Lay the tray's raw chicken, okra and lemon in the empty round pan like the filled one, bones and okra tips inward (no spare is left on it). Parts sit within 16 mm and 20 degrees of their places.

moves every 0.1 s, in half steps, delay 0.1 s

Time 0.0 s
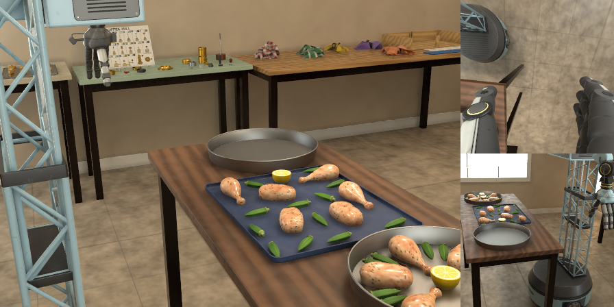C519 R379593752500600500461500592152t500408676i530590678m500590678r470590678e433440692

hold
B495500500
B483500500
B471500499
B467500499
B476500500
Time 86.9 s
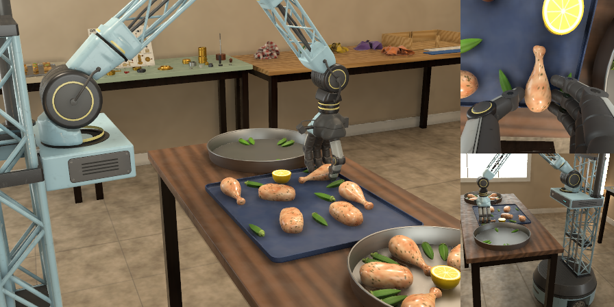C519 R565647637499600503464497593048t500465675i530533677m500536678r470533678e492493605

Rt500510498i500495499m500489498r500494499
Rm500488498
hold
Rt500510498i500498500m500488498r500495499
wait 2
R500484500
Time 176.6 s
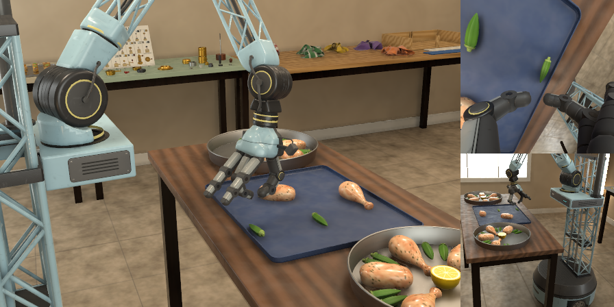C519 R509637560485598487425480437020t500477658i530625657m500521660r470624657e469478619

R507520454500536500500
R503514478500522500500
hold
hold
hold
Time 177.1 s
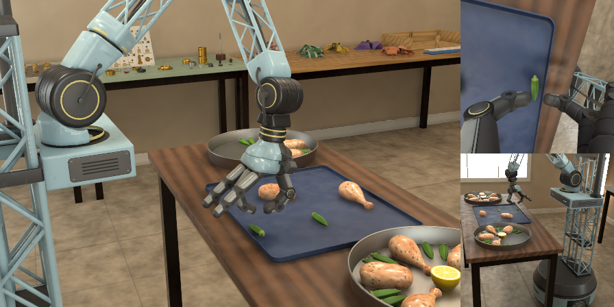C519 R511640549482598492411480458020t500477658i530625657m500521660r470624657e479483614

R500522500
R500542500500498500500
R502550498
R500544500500498498500
R500532500
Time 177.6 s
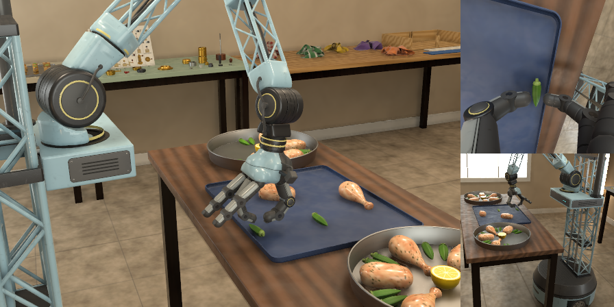C519 R511646549482598492412480457020t500477658i530625657m500521660r470624657e484487613

R500522500
R506510504
R512502506500500498500
R512500506
R510502506t500502500m500498500
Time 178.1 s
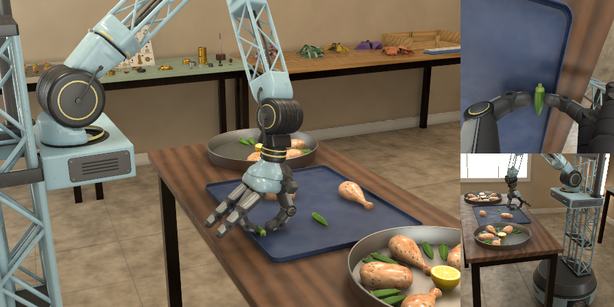C519 R512653550483598491412481457020t500477658i530625657m500521660r470624657e488490612

R506502504t500505500m500495500
hold
Rt500504500m500501500
Rt500503500m500502500
Rt500499499i500499501m500498499r500499500
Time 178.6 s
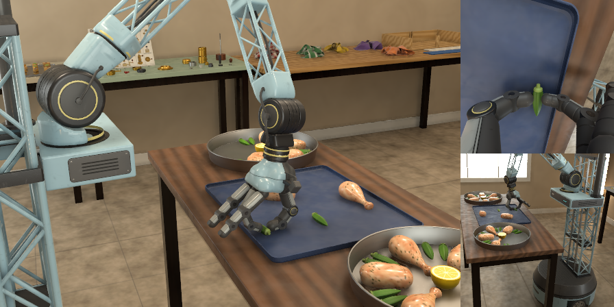C519 R514653551483598491412481457013t500481658i530625657m500517660r470624657e488491612

Rt500500499i500494505m500495499r500496503
Ri500493506r500493506
Rt500501499i500493506r500492506
Ri500492506r500492506
Ri500492506r500492506
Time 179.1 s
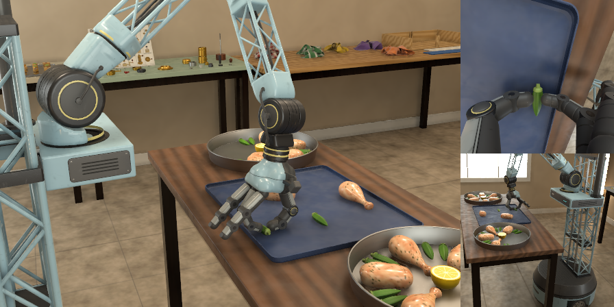C519 R513653551483598491412481457012t500481658i530619662m500516660r470619662e488491612

Rr500493505
Ri500494504r500493505
hold
R500498500r500496502
R500492500i500497501m500497499
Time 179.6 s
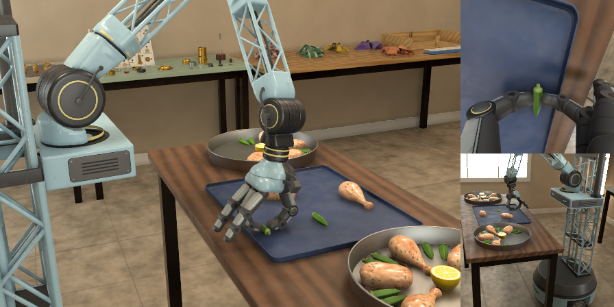C519 R514653551483598491412481457012t500481657i530609669m500516660r470608669e488491612

R500482500
R500472500500498500500i500498501m500496498
R498458506500492500500
R496446512500484500500
R495448526500474500500
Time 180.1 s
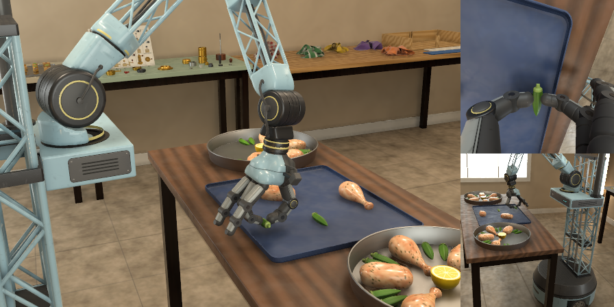C519 R513647551484598491413481454012t500481657i530606670m500516660r470605671e483487613

R495456536500466502500
R493468546500462502500
R491478552500462500500
R489486556498462500500
R491492558498462502500
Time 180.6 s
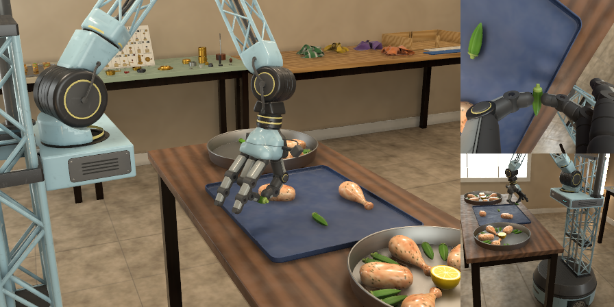C519 R512636561487598487431482430012t500481657i530606671m500516660r470606670e468477618

R489498560500462502500
R491500560500462500500
R489500558500462500500
R489500560500462500500
R489500558500462500500
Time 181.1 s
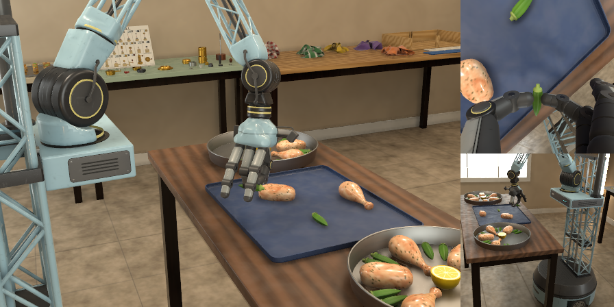C519 R509635575492598482457480412012t500481657i530606671m500516660r470606670e458473623

R491500558500462500500
R489500558500462500500
R489500558502462500500
R489500558502462500500
R489500558500462500500
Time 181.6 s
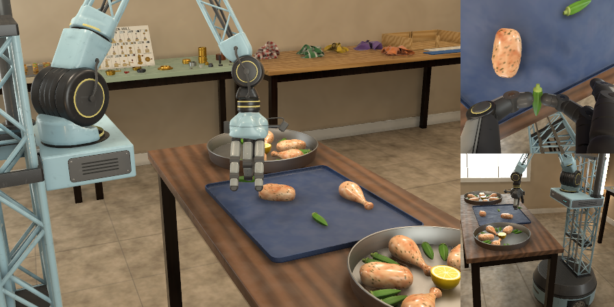C519 R507635591498598480491480403012t500481657i530606671m500516660r470606670e449470626

R489500558500462500500
R489498558500462500500
R491498558500462500500
R491500558500462500500
R489500558500462500500
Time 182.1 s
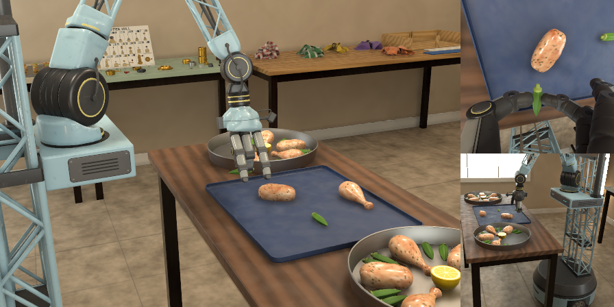C519 R504635608506598481529480406012t500481657i530606671m500516660r470606670e441468629

R489500556500462500500
R489500558502462500500
R491500558502462500500
R491498556500462498500
R489498556500462498500
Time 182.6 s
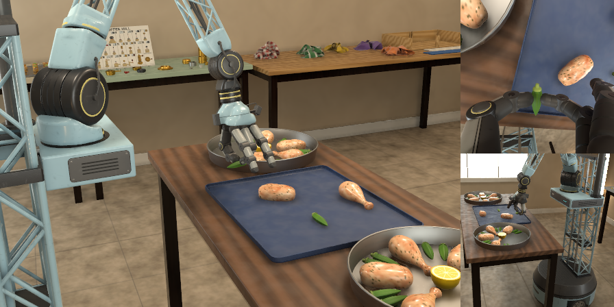C519 R501635624513598484560480423011t500481657i530606671m500515659r470606670e436467630

R489500558500460500500
R491500556502462500500
R489500556502462500500
R489500558500462500500
R491500558500462500500
